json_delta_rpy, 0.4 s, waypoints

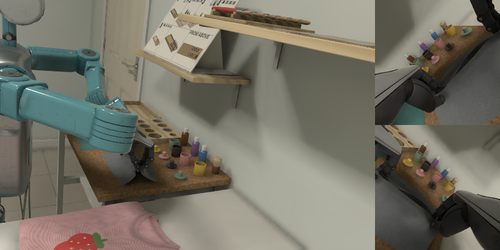R 464 -202 53, -1 0 -100, 100 0 -1, 0, tips 15 41 123, 21 54 125, 4 52 124. L 473 -22 20, 0 0 -100, -100 1 0, 2, tips 16 -42 122, 21 -56 125, 4 -61 124. Base. Camera 45 -1157 563, 49 81 -32, 87 -47 15

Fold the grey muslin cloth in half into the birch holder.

{"right": {"position": {"x": 3.5, "y": -0.9, "z": 16.7}, "rotation": {"roll": 0.4, "pitch": -0.3, "yaw": -0.5}, "thumb": {"thumb_x": 1.2, "thumb_y": 10.0, "thumb_z": -3.8}, "index": {"index_x": -0.6, "index_y": -8.2, "index_z": -3.2}, "middle": {"middle_x": 0.1, "middle_y": -2.0, "middle_z": -1.0}}, "left": {"position": {"x": -1.8, "y": 1.4, "z": 35.6}, "rotation": {"roll": 0.3, "pitch": 0.4, "yaw": 0.0}, "grip": 0.00, "thumb": {"thumb_x": 0.1, "thumb_y": -9.0, "thumb_z": -3.0}, "index": {"index_x": -1.0, "index_y": 10.9, "index_z": -3.0}, "middle": {"middle_x": 0.0, "middle_y": 0.5, "middle_z": -0.1}}, "base": {"forward": -0.1, "left": 0.0, "turn_left": 0.0}}
